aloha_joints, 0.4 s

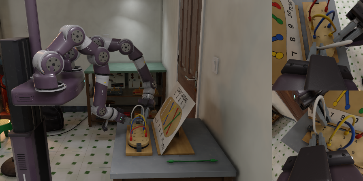R joints -40 48 68 74 3 -70 0, 397 74 885, 70 51 -50, 59 -80 1, 12. L joints 4 74 11 71 -131 -53 28, 474 85 884, -19 -61 -77, -95 30 0, 12. Torso joints 841. Base. Camera 428 -1221 1433, 0 96 -27, 100 -1 -1
[0.069, 1.284, 0.194, 1.243, -2.294, -0.919, 0.492, 0.13, -0.693, 0.833, 1.192, 1.288, 0.059, -1.216, -0.003, 0.12, 0.841, 0.000, 0.000, 0.000]

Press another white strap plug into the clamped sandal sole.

[0.069, 1.282, 0.196, 1.247, -2.292, -0.916, 0.488, 0.00, -0.708, 0.851, 1.186, 1.269, 0.071, -1.219, 0.002, 0.00, 0.841, 0.000, 0.000, 0.000]
